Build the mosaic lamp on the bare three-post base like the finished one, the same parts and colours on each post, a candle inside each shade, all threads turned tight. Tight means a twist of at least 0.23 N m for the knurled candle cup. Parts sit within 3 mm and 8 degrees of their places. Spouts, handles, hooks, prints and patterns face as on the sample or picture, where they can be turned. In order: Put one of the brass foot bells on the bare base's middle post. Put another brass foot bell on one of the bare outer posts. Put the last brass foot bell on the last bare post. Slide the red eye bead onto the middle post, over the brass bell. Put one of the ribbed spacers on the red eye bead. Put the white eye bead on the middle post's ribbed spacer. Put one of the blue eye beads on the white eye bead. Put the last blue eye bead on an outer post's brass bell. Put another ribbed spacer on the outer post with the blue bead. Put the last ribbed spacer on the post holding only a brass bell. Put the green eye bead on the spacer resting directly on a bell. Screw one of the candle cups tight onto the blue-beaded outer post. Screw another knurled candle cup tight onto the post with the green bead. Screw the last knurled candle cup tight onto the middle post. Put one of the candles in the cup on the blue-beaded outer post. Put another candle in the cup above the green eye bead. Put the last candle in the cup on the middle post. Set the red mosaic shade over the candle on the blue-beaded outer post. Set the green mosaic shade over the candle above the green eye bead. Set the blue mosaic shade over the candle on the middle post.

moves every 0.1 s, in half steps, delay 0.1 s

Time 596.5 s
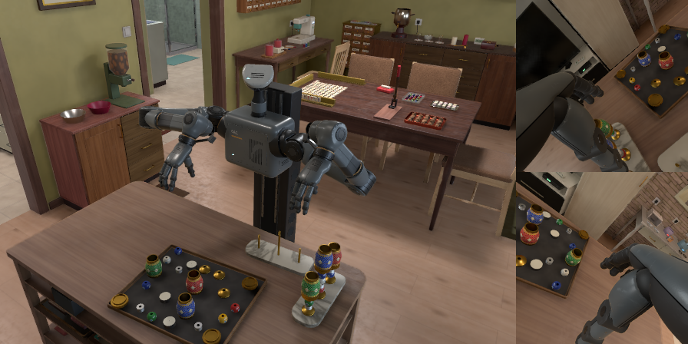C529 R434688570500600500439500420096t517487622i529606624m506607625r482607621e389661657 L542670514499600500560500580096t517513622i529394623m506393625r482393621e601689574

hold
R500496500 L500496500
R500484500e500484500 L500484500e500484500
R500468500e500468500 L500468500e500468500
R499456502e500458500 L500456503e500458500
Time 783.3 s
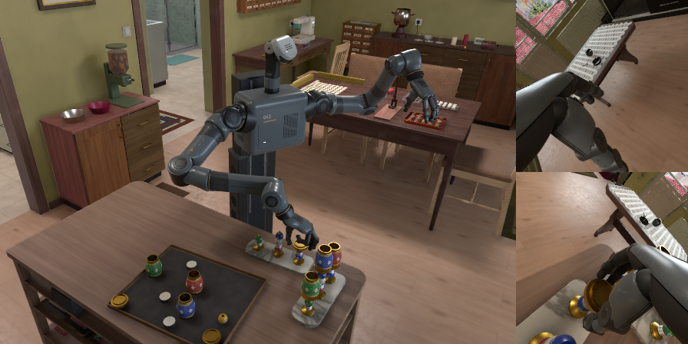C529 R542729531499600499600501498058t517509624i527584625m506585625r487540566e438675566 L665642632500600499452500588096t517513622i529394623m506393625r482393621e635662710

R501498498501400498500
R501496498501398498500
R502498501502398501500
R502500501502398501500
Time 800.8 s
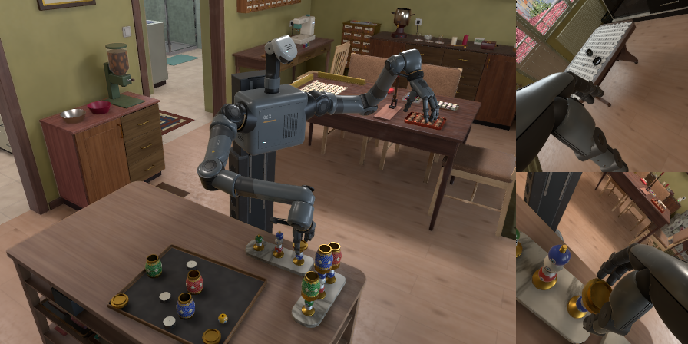C529 R543729530501600500524500597059t516509624i527584625m506585625r487540566e470673554 L666642632500600499452500588096t517513622i529394623m506393625r482393621e635662710

hold
hold
R498498499500500500500
hold
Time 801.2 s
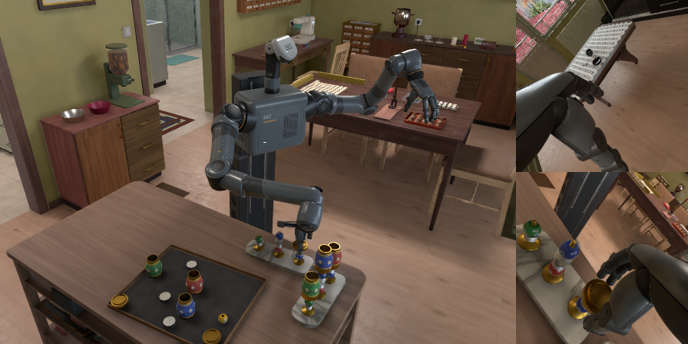C529 R543729531500600500512500599059t516509624i527584625m506585625r487540566e472673554 L665642632500600499452500588096t517513622i529394623m506393625r482393621e635662710

R500500500t501502500i500498500m500498500
R500502500500504500500t501505500i500495500m500495500
R500502500500508500500m500495500
R500500500500516500500t500505500i500495500m500495500
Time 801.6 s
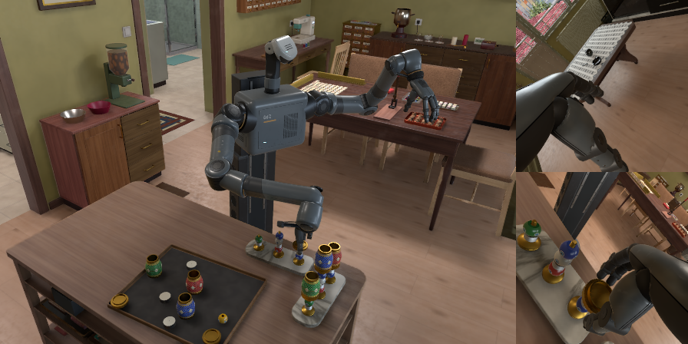C529 R543729530500600500513500599056t517510624i527582625m506583625r487540566e472673554 L666642632500600499452500588096t517513622i529394623m506393625r482393621e635662710

R500498500500528500500t500504500i500495500m500495500
R500500500500548500500t500501500i500499500m500499500e454500506
R500500500500568500500t501509499i500496499m500496498r500500499
R500500500500582500500t501517498i499493499m500492498r500500497
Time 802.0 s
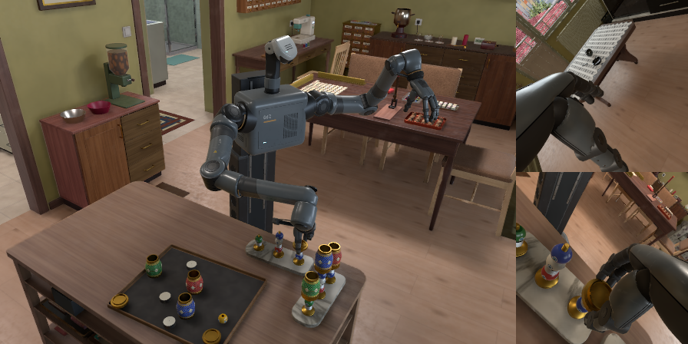C529 R543729530500600500535500594050t517513624i526579625m506579625r487540566e466673555 L666642632500600499452500588096t517513622i529394623m506393625r482393621e636662710

R499500502498594499500t501520497i499491499m500491498
R499500502498598499500t501520497i499489499m500489498r500500497
R499500502500600500500r500500497
R500500500500598500500t502520497
